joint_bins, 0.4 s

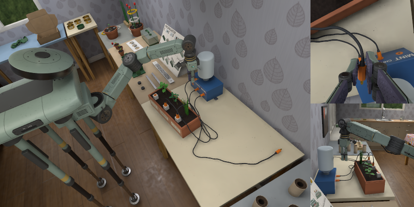R joints -30 114 86 65 69 102 158, 825 -50 202, 0 -1 -100, 26 96 -1, 13. Torso joints 592. Base. Camera 390 -892 1001, 14 69 -71, 90 -38 -20

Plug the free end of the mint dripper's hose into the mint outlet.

128 128 128 128 128 128 128 1 128 122 143 128
